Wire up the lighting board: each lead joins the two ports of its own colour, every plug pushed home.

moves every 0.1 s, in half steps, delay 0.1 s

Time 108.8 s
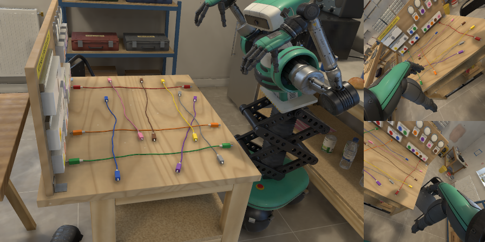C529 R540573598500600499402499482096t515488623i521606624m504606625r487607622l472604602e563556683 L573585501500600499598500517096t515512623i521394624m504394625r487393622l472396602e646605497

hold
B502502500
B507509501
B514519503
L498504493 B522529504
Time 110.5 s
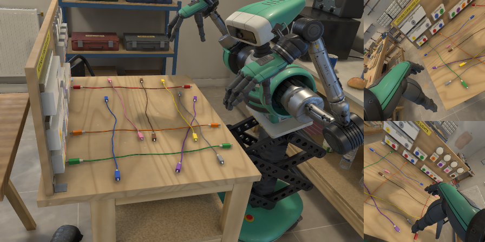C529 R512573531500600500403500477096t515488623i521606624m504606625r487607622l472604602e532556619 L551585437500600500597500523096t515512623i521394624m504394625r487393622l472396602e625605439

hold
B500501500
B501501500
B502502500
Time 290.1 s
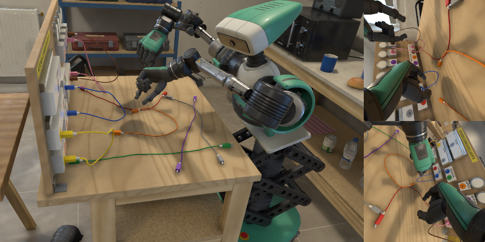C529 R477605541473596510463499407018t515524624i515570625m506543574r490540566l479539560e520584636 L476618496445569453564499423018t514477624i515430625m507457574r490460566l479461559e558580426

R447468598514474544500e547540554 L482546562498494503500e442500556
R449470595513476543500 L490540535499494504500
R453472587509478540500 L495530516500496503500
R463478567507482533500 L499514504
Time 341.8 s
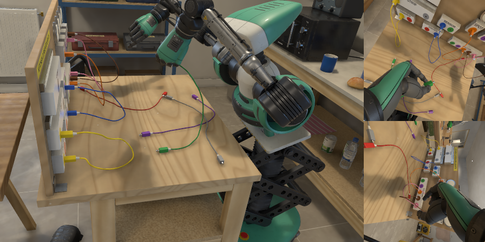C529 R459594571429570508489500401019t515523624i515570625m506543574r490540566l479539560e535597652 L488581491479558579541432561001t517465625i516443626m507455563r490457556l478458551e567576423

L393546498518442493500e459494527
L394548499518442496500e455498529
L393548501518442499500e452500533
L393546501517444501500e451500538
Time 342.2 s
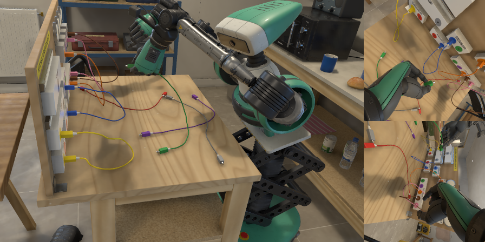C529 R459594571429570508489500401019t515523624i515570625m506543574r490540566l479539560e535597652 L468589490455551573517424563001t517465625i516443626m507455563r490457556l478458551e561576427

L393546501519444502500e446502544
L397542499518448503500e446504547
L401540497515452504500e446510550
L414532494512462504500e453508547
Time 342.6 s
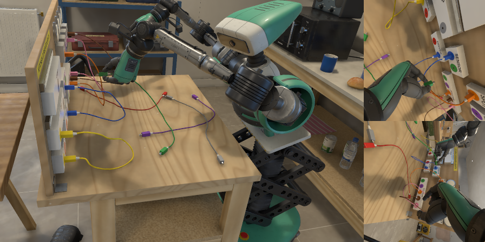C529 R459594571429570508489500401019t515523624i515570625m506543574r490540566l479539560e535597652 L446597490430542558496417556001t517465625i516443626m507455563r490457556l478458551e550576436

L429524493509470505500
L449516494506480505500
L466510494503488502500
L481506495502494501500t501484494i503517493
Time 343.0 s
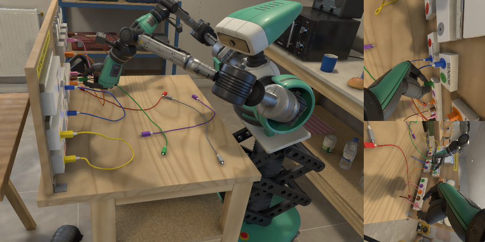C529 R459594571429570508489500401019t515523624i515570625m506543574r490540566l479539560e535596652 L431602488419538545487414549001t517465625i516443626m507455563r490457556l478458551e541578445

Lt500490497i502512496
Lt499491497i502511496
hold
hold
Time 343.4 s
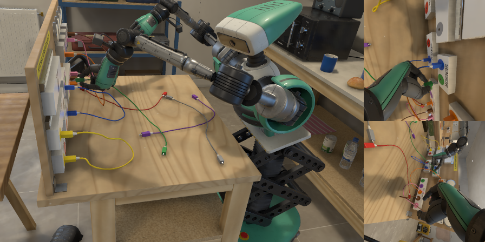C529 R459594571429570508489500401019t515523624i515570625m506543574r490540566l479539560e535597652 L430602488419537545487414548002t516466625i516443626m507455563r490457556l478458551e540578446

hold
hold
L496498489500502503500
L493496479499504504500
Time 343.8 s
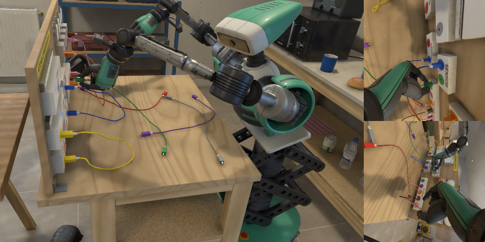C529 R459594571429570508489500401019t515523624i515570625m506543574r490540566l479539560e535597652 L430602488419537545487414549002t515467625i517444626m507455563r490457556l478458551e541578446

L490498480
L489500489499502502500
L485500496
L485498496
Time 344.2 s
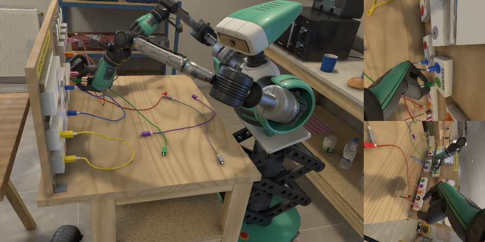C529 R459594571429570508489500401019t515523624i515570625m506543574r490540566l479539560e535597652 L428602484419536546490414549002t515467625i517444626m507455563r490457556l478458551e540580445

L485498496t501488497i501511496
L487498497t502487496i502513495
L486498499t502485496i502515495
L486498502t502483495i503517494
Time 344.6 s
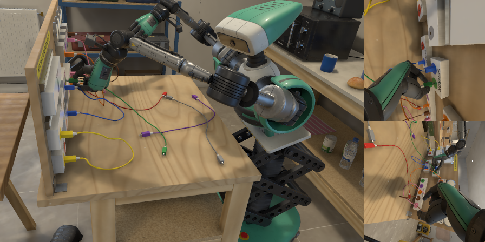C529 R459594571429570508489500401019t515523624i515570625m506543574r490540566l479539560e535597652 L426602484419536546490414549002t514466625i516444626m507455563r490457556l478458551e539580447

L489498501t503481494i503518493
Lt504481493i504521491
hold
Li504521492
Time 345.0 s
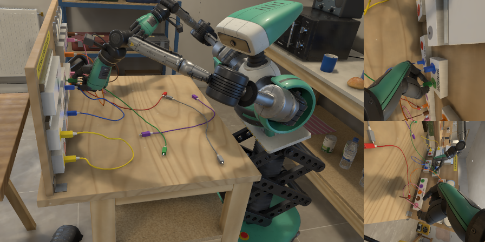C529 R459594571429570508489500401019t515523624i515570625m506543574r490540566l479539560e535597652 L425602484419536546489414549001t513465624i516443626m507455563r490457556l478458551e538581448

hold
L490498503
L489496504
L488494506
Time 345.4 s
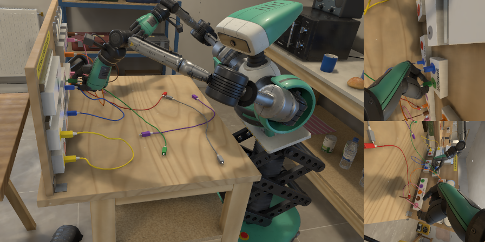C529 R459594571429570508489500401019t515523624i515570625m506543574r490540566l479539560e535597652 L425602484419536546489414549000t513464624i516442626m507455563r490457556l478458551e538581449

hold
L488496503
hold
hold
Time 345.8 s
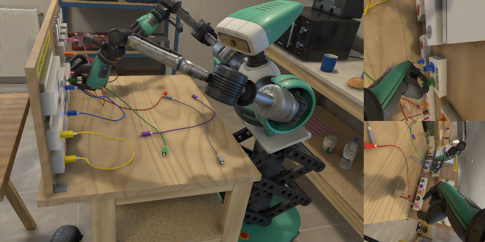C529 R459594571429570508489500401019t515523624i515570625m506543574r490540566l479539560e535597652 L425601484419537546489414549000t512464624i516441627m507455563r490457556l478458551e537581450

hold
hold
L488498503
L486498505
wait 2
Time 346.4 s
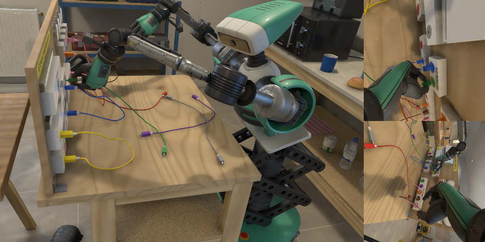C529 R459594571429570508489500401019t515523624i515570625m506543574r490540566l479539560e535597652 L424601485419537546489414549000t512463624i515441627m507455563r490457556l478458551e537581450

hold
hold
L486498502t505474489i506532485m500500501
Lt507467484i508539479
L483498502t507466483i508539478
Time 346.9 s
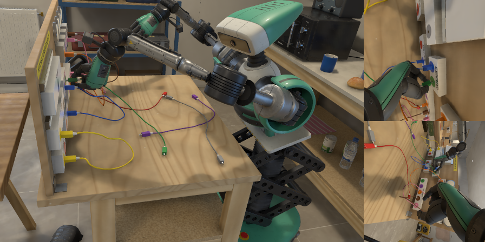C529 R459594571429570508489500401019t515523624i515570625m506543574r490540566l479539560e535597652 L424601485419537546489414549000t512463623i515441627m507455563r490457556l478458551e537581450

L479496504
L475496506i509540477m500500499
L472494506
L471494505
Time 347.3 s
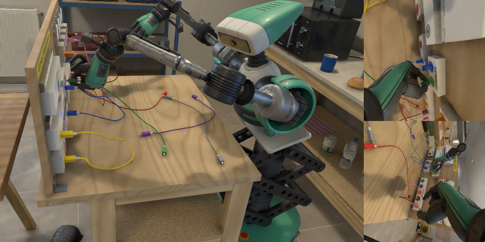C529 R459593571429570508489500401019t515523624i515570625m506543574r490540566l479539560e535597652 L423601485419537546488414549000t510459622i515438627m507455563r490457556l478458551e536581452

L478500503
L489502501
Lt520472488i506528483
Lt512487494i500501500
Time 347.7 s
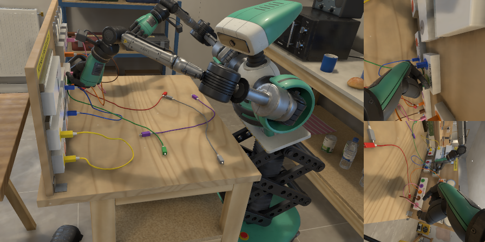C529 R459594571429570508489500401019t515523624i515570625m506543574r490540566l479539560e535597652 L419600486419536546489414549000t506444615i522473611m507455562r490457556l478458551e534582456

Lt511490496i499497504
Li499499501
Lt509491495i500501499
Li501502498
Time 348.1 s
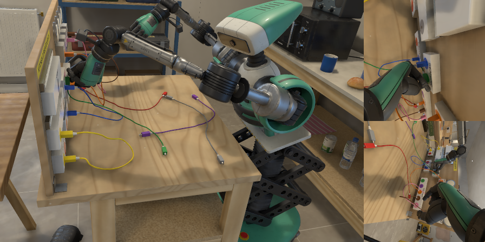C529 R459594571429570508489500401019t515523624i515570625m506543574r490540566l479539560e535597652 L420600487419536546490414549000t509441614i521473612m506453563r490457556l478458551e534582455

Lt508492496
Lt508495499i500498502m500501499r500499499l500500499
Lt507502503i498492506m500500498r500499498l500499498
Lt506509506i497486509m500499498
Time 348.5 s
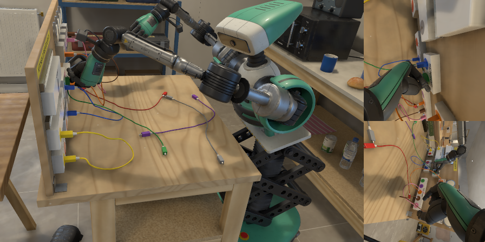C529 R459594571429570508489500401019t515523624i515570625m506543574r490540566l479539560e535597652 L420600486419536546490414549000t509441614i522473612m506453563r490457556l478458551e534582455

Lt506517508i497480511m500499498r500499498l500499498
Lt506519508i497481510m500502499r500500501l500501501
R497500500 Lt507510505i499490505m500504502r500501503l501502503
Lt509493497i502505496m500503503r500502504l501502504
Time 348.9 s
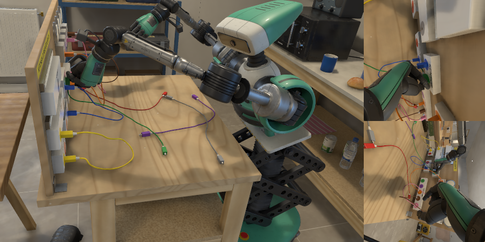C529 R459594571429570508489500401019t515523624i515570625m506543574r490540566l479539560e535596652 L420599486419536546490414549000t507452619i519461621m506453562r490456554l477458549e534581455

Lt510479490i504517488l501501502
Lt510479489i504517488r500500501e496512499
Lm500500499r500499499e492520497
Re497504500 L497500500t509482490i503515490l500499499e488530499
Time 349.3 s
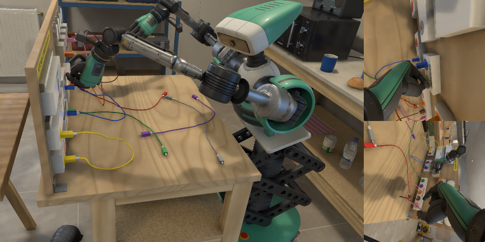C529 R459594571429570508489500401019t515523624i515570625m506543574r490540566l479539560e535596652 L420600486419536546490414549000t509449619i519463618m506455565r490458558l478459552e534582455

Lt509482490e488536499
Lm500500499
Lt509483491m500500499r499499499e493520502
Lt507490497i502506496m500499497r499499498l500499498
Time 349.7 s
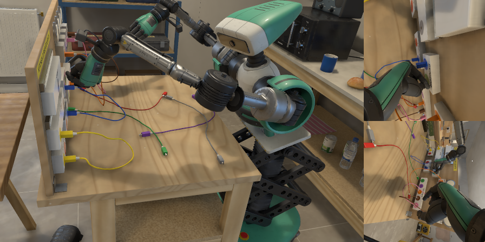C529 R459594571429570508489500401019t515523624i515570625m506543574r490540566l479539560e535597652 L419600486419536546490414549000t509448618i520465617m506455564r490457557l478458551e532588455

Lt506498501i500499500
Lt505506504i500491503r500499498
L500500500t504510505i499486505m500500499
Li500488505m500501502r500501501l501501502
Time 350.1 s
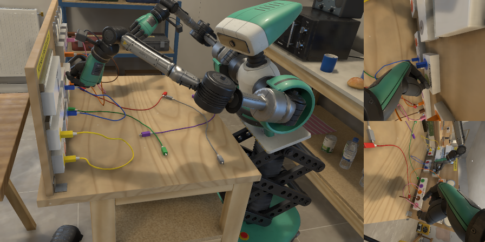C529 R459594571429570508489500401019t515523624i515570625m506543574r490540566l479539560e535597652 L419600486419536546490414549000t509450620i519463618m506454561r489456555l477457550e531589455

Li500489505m500502504r500502503l501502503
Lm500502505r500502504l501502504
Lt504507503m500501504r500501504
L501500498t504508503i501490505m500500503r500500502
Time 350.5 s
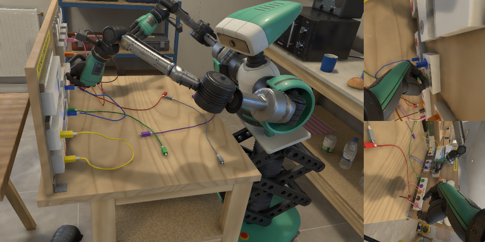C529 R459594571429570508489500401019t515523624i515570625m506543574r490540566l479539560e535597652 L420600486419536546490414549000t508453622i520460619m506456565r490458558l478459553e531589455

L512496497t504513503i501485505m500500504r500501503l501501502
L526490495t503520504i500476506m500500506r500502504l501501504
L548480494500504497500t503522503i499474504m500500506r500501503l500500504
L563478491498510493500i497479502m500500505r500500502l500500503
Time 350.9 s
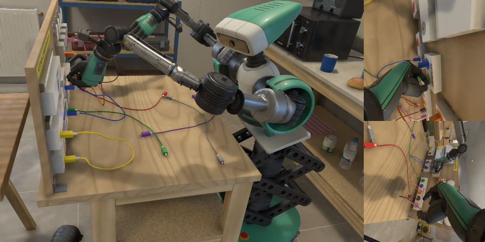C529 R458594571429570508489500401019t515523624i515570625m506543574r490540566l479539560e535597652 L422599486419536546490414549000t511463625i520447623m506456569r490459561l479460555e533589452

L569478495495520486500t501507500i496487500r500500502
L568482500493530479500t501502499i498497500r500500502l500500501
L566486506491540473500t502500499i499502500r500500502l500500501
L562492508490546470500r500500502
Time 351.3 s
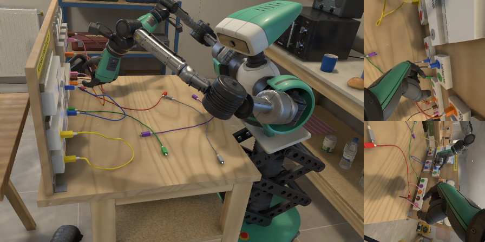C529 R459594571429570508489500401019t515523624i515570625m506543574r490540566l479539560e535597652 L435595485428543554489416553020t512477626i517426625m506456574r490460564l478460558e537587444

Re498500499 L562496508489548469500i499502500e498480516
L562496505487550467500t501500500l501501501e494480524
L562498502483550469500e493480525
L560504498482550471500t501500500e492484524
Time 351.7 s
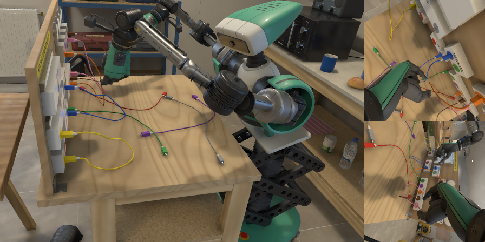C529 R459594571429570508489500401019t515523624i515570625m506543574r490540566l479539560e534597652 L449595487458560568490423563019t513477625i516429625m506456574r490460566l478460559e538584446

L558506494479550471500i499501501e500480523
L557508488478548473500e503474520
L555514484477548474500i499501500e509468515
L552514479476548476500e516460512
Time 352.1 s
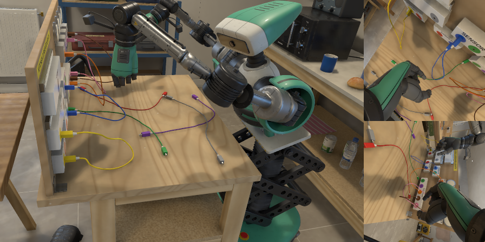C529 R459594571430571508489500401019t515523624i515570625m506543574r490540566l479539560e534598652 L462597486495574567500433574019t514476625i515430626m506456574r490460566l479461560e537580450

L549520472474548478500e520458510
L544522466472548481500e522460507
L539526459471548482500e520468503
L536528460471548482500e518476499
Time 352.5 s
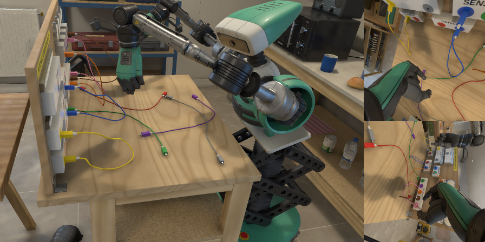C529 R459594571429570508489500401019t515523624i515570625m506543574r490540566l479539560e534597652 L474602479530583546519447583018t514476625i515430625m506456574r490460566l479461560e542571452

L535530459469548484500e517484491
L532532459469548488500e518488483
L530532458467550490500
L530534458468550493500
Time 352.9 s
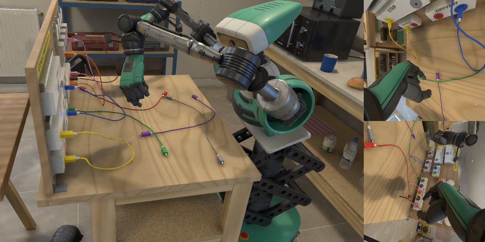C529 R459594571429570508489500401019t515523624i515570625m506543574r490540566l479539560e535597652 L481607471548586519539460583018t514476625i515430625m506456574r490460566l479461560e544569450

L530534458468548493500
L533536460468548496500
L538536461467548497500
L541536463467548500500
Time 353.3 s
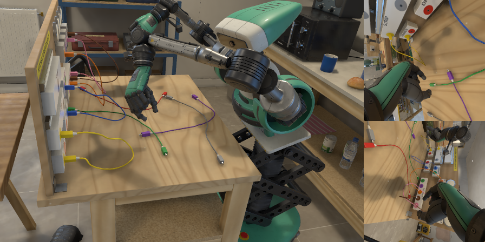C529 R459594571429570508489500401019t515523624i515570625m506543574r490540566l479539560e534597652 L487614461552583482564475572018t514476625i515430625m506456574r490460566l479461560e550568444

L544536463466548501500
L544538469468548503500
L541542476471544505500
L532542484474538505500
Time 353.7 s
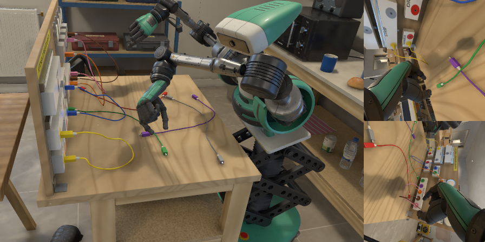C529 R459594571429570508489500401019t515523624i515570625m506543574r490540566l479539560e534597652 L494621453539575447586491551018t514476625i515430625m506456574r490460566l479461560e559567435

L522536492482528504500
L510526497489518501500e505516484
L503514500494508501500
hold
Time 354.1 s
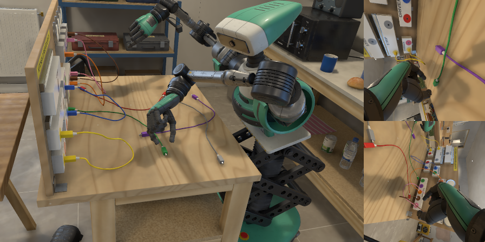C529 R459594571429570508489500401019t515523624i515570625m506543574r490540566l479539560e534597652 L499628450524568430595499532018t514477625i515430625m506456574r490460566l479461560e563570430

L500500500500500500500
hold
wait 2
L501514496500498500500t501495499i500503500
L501528493t501493499i500504500
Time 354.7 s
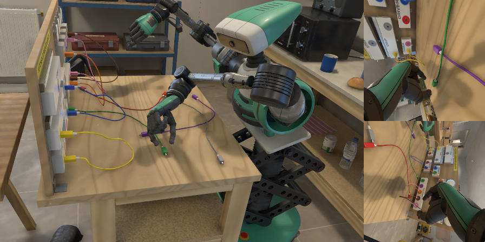C529 R459594571429570508489500401019t515523624i515570625m506543574r490540566l479539560e534597652 L498629450523567429595500531018t514476625i515430625m506456574r490460566l479461560e562571430

L501532493500498500500i500504500
L500522497t500496500i500504500
L500512500t500497500i500504500
Li500505500
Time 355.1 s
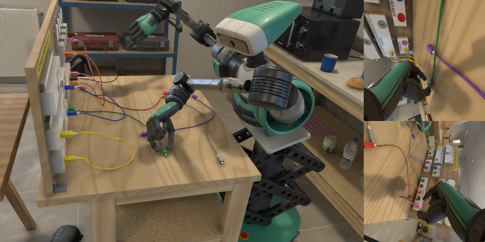C529 R459594571429570508489500401019t515523624i515570625m506543574r490540566l479539560e534597652 L498635449524567430595500533009t515470624i515435625m506456574r490460566l479461560e561573429

Lt500497500i501505500
L500500500t500497500i501505500
Lt500497500i501505500
Lt500496500i500505500
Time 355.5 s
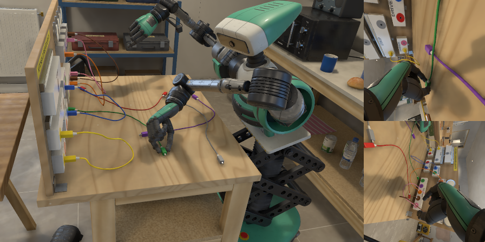C529 R459594571429570508489500401019t515523624i515570625m506543574r490540566l479539560e534597652 L498635449524567430595500533004t515467624i516440625m506456574r490460566l479461560e561573429

Lt500497499i500503499
Lt501491497i501509496m500500498r500500498l500500498
Lt502484494i503515493m500500497r500500497
Lt502483494i503516493l501500497
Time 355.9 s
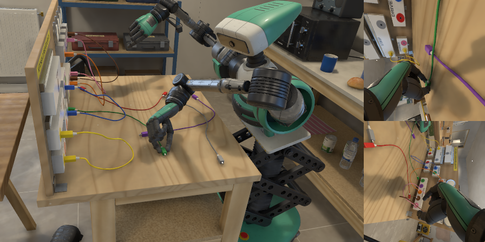C529 R459594571429570508489500401019t515523624i515570625m506543574r490540566l479539560e534597652 L498635449524567430595500532002t515466624i516442625m506456574r490460566l479461559e561573429

Li503516494m500500497r500500497l501499497
R503500492 L502494501m500500497r500500497
R507502481 L502486501500504500500m500500497l500500498
R513506460500498503500 L502472504501512498500m500500497r500500497l500500498
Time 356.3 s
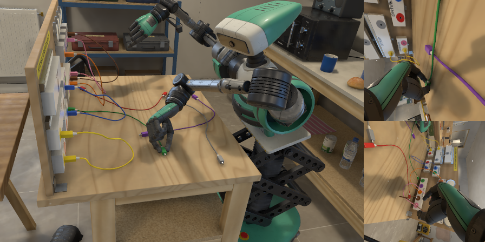C529 R459594570430571508489500401019t515523624i515570625m506543574r490540566l479539560e534597652 L498635449524567430595500532001t515465624i517443625m506456570r490460562l479460556e561573429

R518508438 L504460508502520497500e529504479
R524512420500498503500 L507448518501530496500m500500497r500499497l500499498e535506474
R526514411501498506500 L509438525502540494500e539516469
R529514411 L511432534501548493500m500500497r500499498l500499498e542518469
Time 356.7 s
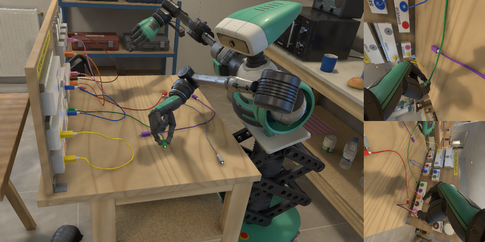C529 R462596560428569507490500400019t515523624i515570625m506543574r490540566l479539560e530594649 L499628451516567428598498520001t515465624i517443625m506456567r490460559l479460554e566573426

R529512414499498504500 L514434544502554491500e539524469
R523510427 L515436549499558492500m500499498r500499498e534526473
R516508447500498503500e479474471 L516434551499558492500e527528475
R509504469 L516434551497558490500m500499498l500499499e516530479
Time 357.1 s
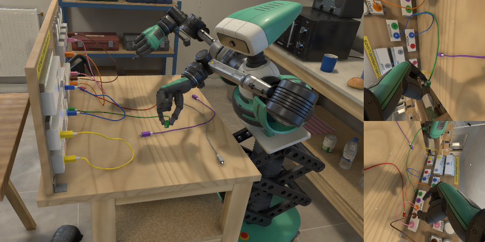C529 R467598541426567507491500400019t515523624i515570625m506543574r490540566l479539560e522587640 L500613460490566426597492479001t515465624i517443625m506455564r490458557l478459552e575579419

L516434551497558490500m500500499r499499499
R501500498 L515436549497560490500
L515436549496560492500
L515436549496560492500e506506495
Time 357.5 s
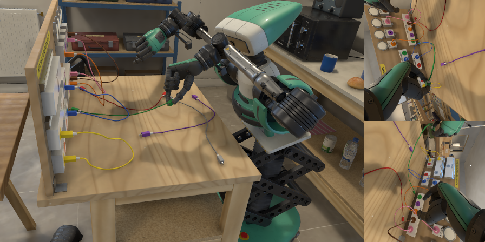C529 R468599539426567507491500400019t515523624i515570625m506543574r490540566l479539560e521586639 L503600470465566433581485443001t515465624i517443625m506455563r490458556l478458551e578581416

R500498500 L515436547495558494500e498504499
L515436547495558494500
L515436547494560495500
L513434548494560495500
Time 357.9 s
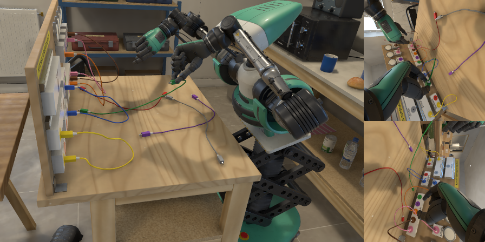C529 R468599539426567507492500400019t515523624i515570625m506543574r490540566l479539560e521586639 L505589478446565446555479419001t515465624i517443625m506455563r490458556l478458551e578581416

L512436547492560497500
L512436547491558498500
L511436544490558500500e473482519
L511436544492558501500e472478524
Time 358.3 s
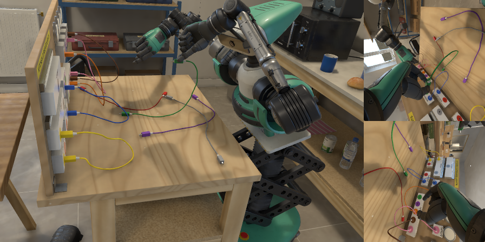C529 R468599539426567507492500400019t515523624i515570625m506543574r490540566l479539560e521586639 L507576489430564469518473405001t515465624i517443625m506455563r490458556l478458551e574579419

L511436544492560501500e468480526
L509438545493558502500
L504444541492554504500
L490460533495542504500t503484495r500499500
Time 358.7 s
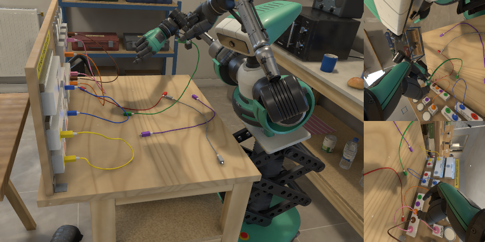C529 R468599539426567507492500400019t515523624i515570625m506543574r490540566l479539560e521586639 L509563499422562496479467408001t515465624i517443625m506455563r490458556l478458551e567575424

L474480523496530502500
L453504512
L432526500500496500500e480506510
L416544491501482498500
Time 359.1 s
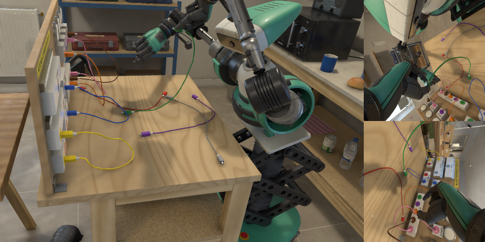C529 R468599539426567507492500400019t515523624i515570625m506543574r490540566l479539560e521586639 L504558504422561511459464416001t516465624i517443625m506455563r490457556l478458551e559574429

L407556483503474500500
L403564481504472498500
L401566481504470498500e479520504
L401564481503468500500e481512508
